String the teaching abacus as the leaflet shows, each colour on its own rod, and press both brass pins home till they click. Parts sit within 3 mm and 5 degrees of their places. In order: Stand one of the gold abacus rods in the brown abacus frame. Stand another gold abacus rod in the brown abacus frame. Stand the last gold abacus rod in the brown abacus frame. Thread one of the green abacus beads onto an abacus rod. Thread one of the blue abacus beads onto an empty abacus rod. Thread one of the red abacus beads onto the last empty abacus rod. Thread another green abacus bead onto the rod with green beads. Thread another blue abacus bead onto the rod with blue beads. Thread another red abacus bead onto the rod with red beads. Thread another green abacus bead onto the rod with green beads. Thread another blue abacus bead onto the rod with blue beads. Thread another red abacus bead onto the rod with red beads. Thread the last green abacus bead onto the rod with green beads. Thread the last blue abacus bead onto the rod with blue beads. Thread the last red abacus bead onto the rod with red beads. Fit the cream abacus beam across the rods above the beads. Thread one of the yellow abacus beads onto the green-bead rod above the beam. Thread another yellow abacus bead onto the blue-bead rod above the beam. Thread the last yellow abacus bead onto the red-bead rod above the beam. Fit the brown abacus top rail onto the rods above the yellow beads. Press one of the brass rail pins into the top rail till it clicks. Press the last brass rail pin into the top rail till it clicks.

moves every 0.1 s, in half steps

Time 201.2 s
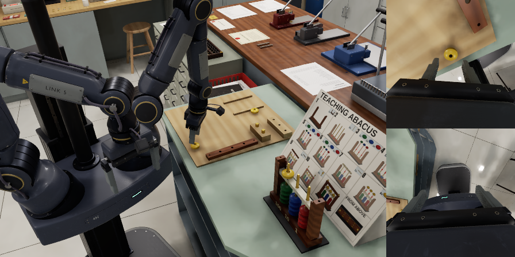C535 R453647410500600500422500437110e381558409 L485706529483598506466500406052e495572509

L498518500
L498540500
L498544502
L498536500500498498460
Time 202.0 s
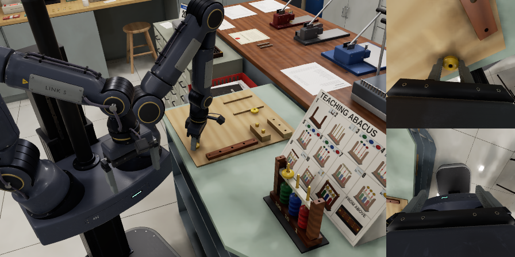C535 R453647410500600500422500437110e381558409 L485716528483598506466500406034e503581516

hold
hold
hold
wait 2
L500486500
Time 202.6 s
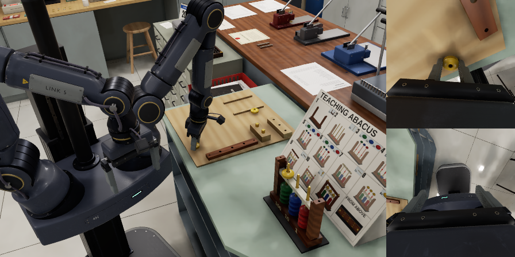C535 R453647410500600500422500437110e381558409 L485716529483598506467500406034e503581516

L504472499500502500500
L523464494500506500500
L546464489500508500500
L570462481500512500500
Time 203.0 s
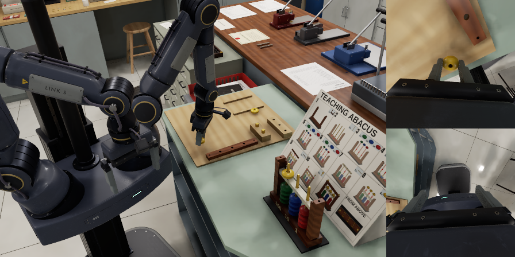C535 R453647410500600500422500437110e381558409 L492708527483598507462500407034e499575508

L581458475500516500500e483474441
L586456467500518498500e480476448
L585458461498518498500
L584456455498518500500
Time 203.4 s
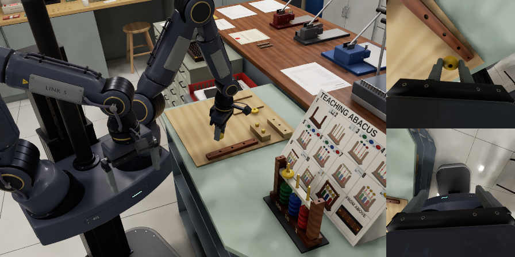C535 R453647410500600500422500437110e381558409 L509700521485598508452500412034e495570497

L583456451500520500500
L580456446500520500500
L574458445500520500500
L569458440500520500500
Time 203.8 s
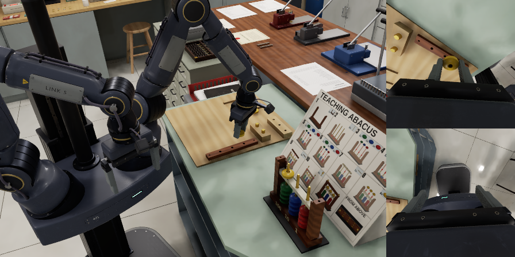C535 R453647410500600500422500437110e381558409 L529689508486598511438500422034e493568493

L565458436498520498500
L564458429498522498500
L561458427500522500500
L555460422500520500500
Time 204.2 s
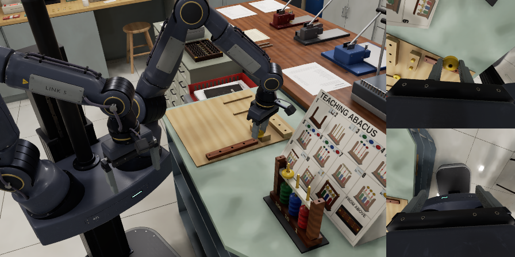C535 R453647410500600500422500437110e381558409 L542681494488598513427500431034e494568488

L550460419500520500500
L544462418500520500500
L538464415498520500500
L533464408498522500500
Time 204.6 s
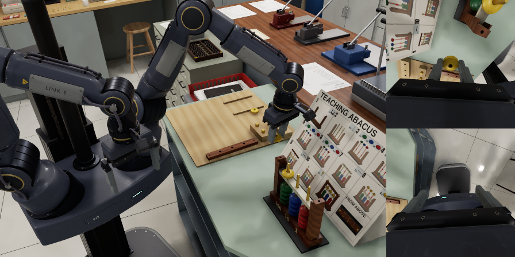C535 R453647410500600500422500437110e381558409 L554672474490598514416500445034e496570481

L529466408500520498500
L524468405500518498500
L518472404500518500500
L512478403498518500500
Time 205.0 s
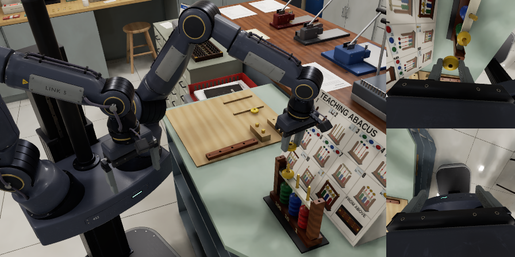C535 R453647410500600500422500437110e381558409 L559666452493598516409500458034e499573473

L508484400498518500500
L501494409500514500500
L495506418500512500500e507524446
L495520446500510500500
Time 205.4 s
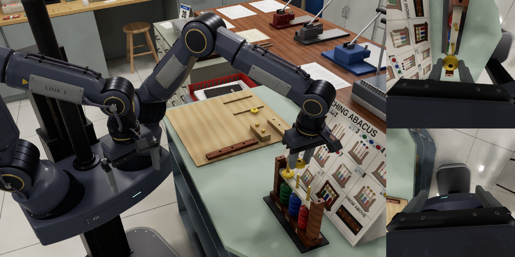C535 R453647410500600500422500437110e381558409 L560666433494598517405500468034e501578462

L496524477
L497516493498502500500
hold
hold
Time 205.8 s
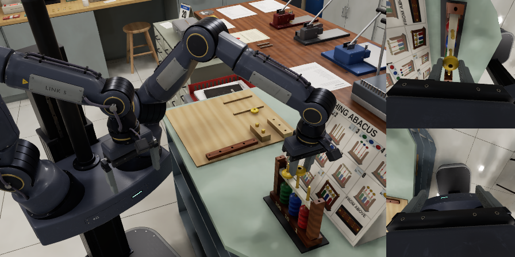C535 R453647410500600500422500437110e381558409 L560669431494599516405500469034e502580459

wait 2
L498506502
L498516502
L498524502
L498526502
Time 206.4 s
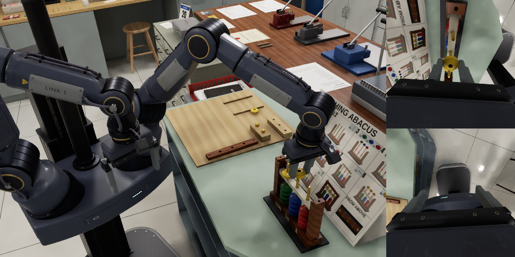C535 R453647410500600500422500437110e381558409 L560673432494599516405500469034e503581459

L498534502
L498542500
L498540500
L498528500500500498518
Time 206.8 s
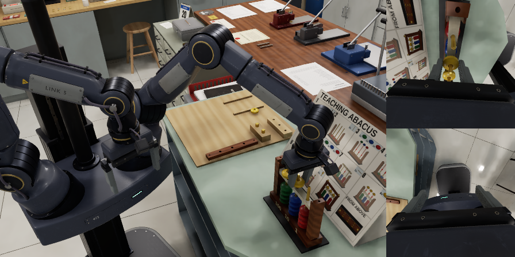C535 R453647410500600500422500437110e381558409 L560681432494598516405499469034e505584457

L496514501
hold
hold
hold
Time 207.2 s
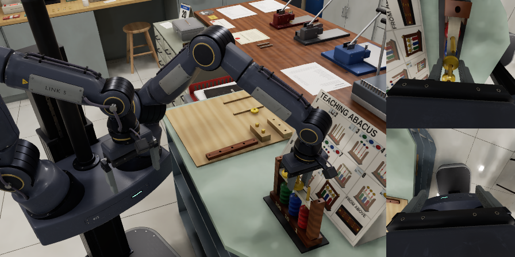C535 R453647410500600500422500437110e381558409 L559683432495598517405500469034e505584456

hold
hold
hold
hold
hold
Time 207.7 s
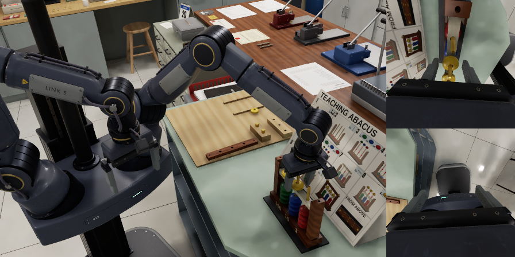C535 R453647410500600500422500437110e381558409 L559683432495598517405500469052e505584456

L498474500
L500450502
L498434512
L495430528498500500500
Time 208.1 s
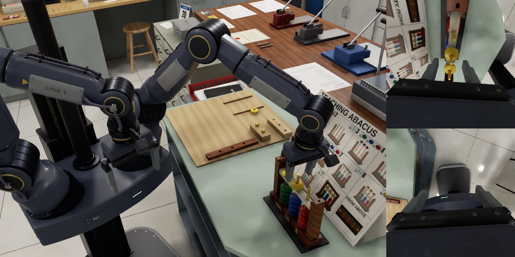C535 R453647410500600500422500437110e381558409 L560673433495599516405500469052e503581459

L494444560
L496464588498500500500
L495484605498500500500
L494496609496500499500
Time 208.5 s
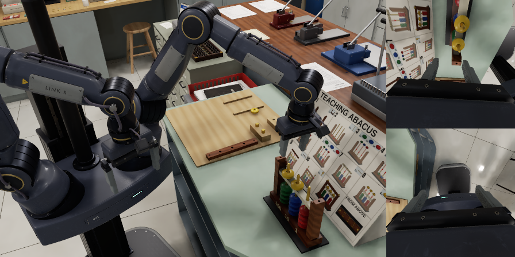C535 R453647410500600500422500437110e381558409 L559666453495599514405500469052e498573472

L494506610
L493510606498500498500
L492514608498500498500
L494518610496500499500
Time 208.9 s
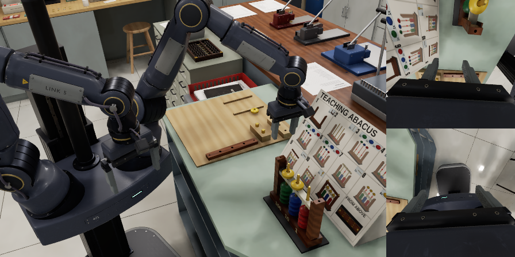C535 R453647410500600500422500437110e381558409 L558669476496599512405500470052e495569484

L495520607496500499500
L494522609
L493522604498500498500
L493524604496500497500
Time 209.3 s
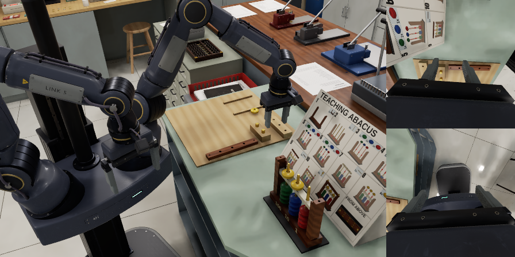C535 R453647410500600500422500437110e381558409 L557675500497600509405500470052e496569492

L493526604496500499500
L492528608496500499500
L493526604
L493528606498500498500
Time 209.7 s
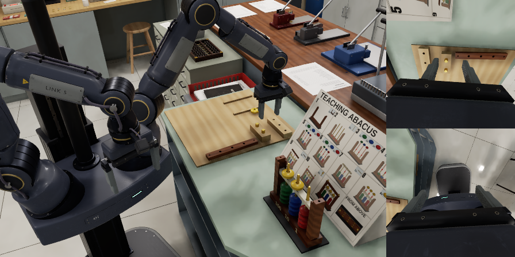C535 R453647410500600500422500437110e381558409 L556681523497600506405500470052e499572498

L495528603496500497500
L493530602
L493532602498500498500
L493532606496500497500e532544542
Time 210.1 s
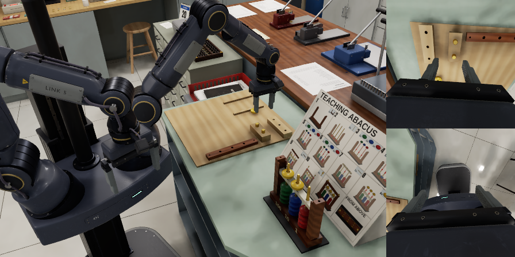C535 R453647410500600500422500437110e381558409 L555688546499600504405500469052e506579507

L493532606
L493534604498500498500
L495536603498500498500
L493538602496500497500
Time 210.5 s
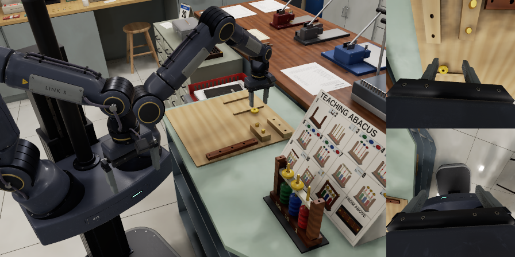C535 R453647410500600500422500437110e381558409 L554697569499600501405500470052e511591518

L495540594
L494540586
L495536558
L495526528500500500500
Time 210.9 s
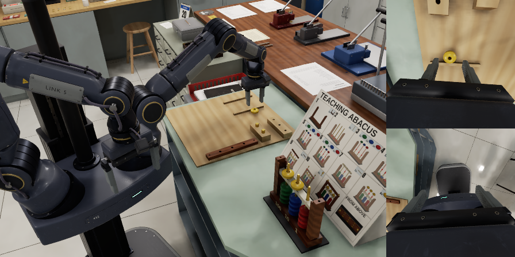C535 R453647411500600500422500437110e381558409 L553705584500600500405500470052e514604530

L498514510
hold
hold
hold
L498518500
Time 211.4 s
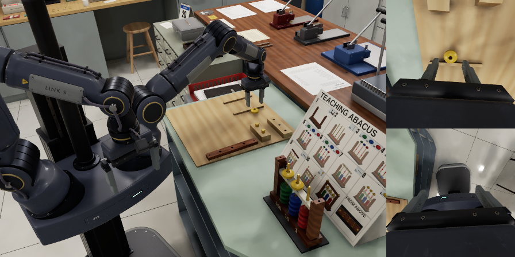C535 R453647410500600500422500437110e381558409 L553706585500600500405500470052e514606531

L498540500
L498544500
L498536500500500498460
L498520500500500498460
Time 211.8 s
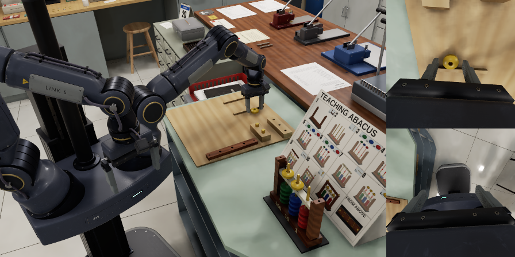C535 R453647410500600500422500437110e381558409 L553714585500600500405500470052e515611533

L498508498500500500460
L500500498500500500460
L498500498500500500490
L498500500500500500490
L498500500498500500490
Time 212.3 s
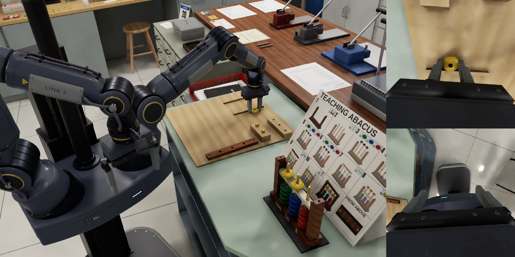C535 R453647410500600500422500437110e381558409 L553716585500600500405500469034e515612533

hold
hold
hold
hold
L498480500
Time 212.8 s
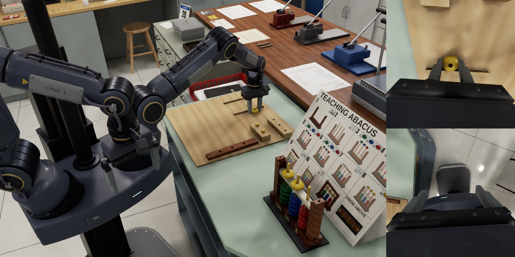C535 R453647410500600500422500437110e381558409 L553716585500600499405500469034e515612533

L499458496
L499442480
L501438458
L503436434
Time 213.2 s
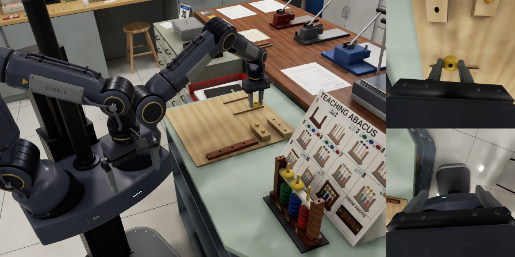C535 R453647410500600500422500437110e381558409 L554704579501600500405500469034e514603529

L504442415
L503446407e488436437
L504450401
L504454401
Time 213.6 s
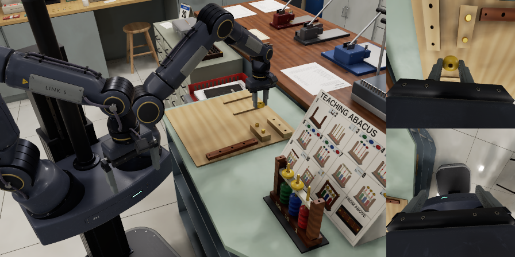C535 R453647410500600500422500437110e381558409 L555693558500600500405500469034e510588516

L504458401
L505460397
L502462399
L504464399
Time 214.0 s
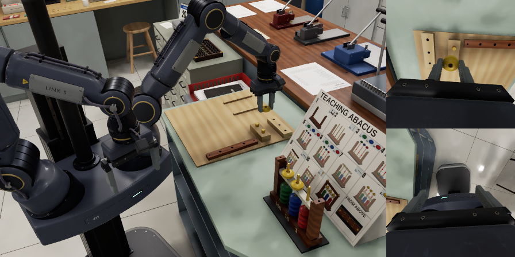C535 R453647410500600500422500437110e381558409 L556684536500600500405500469034e504578506

L505466397
L503468397
L503468395
L505470397
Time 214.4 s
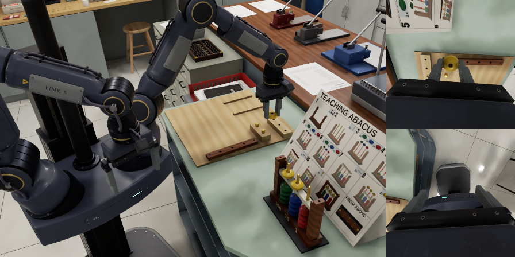C535 R453647410500600500422500437110e381558409 L558677513500600500405500469034e498571499

L505472395
L503474395
L503474393
L503478395
